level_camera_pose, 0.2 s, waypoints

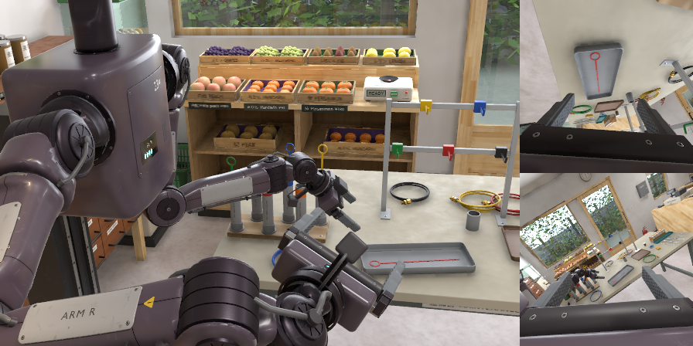R 102 393 635, 46 7 89, 79 42 -44, 110. L 214 751 1371, 66 73 18, 3 -26 96, 98. Base. Camera 1723, -2 42 91, 100 4 0
R526598409546507589579542456110 L553688593566573518503474596098 B500500500

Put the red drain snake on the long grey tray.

done
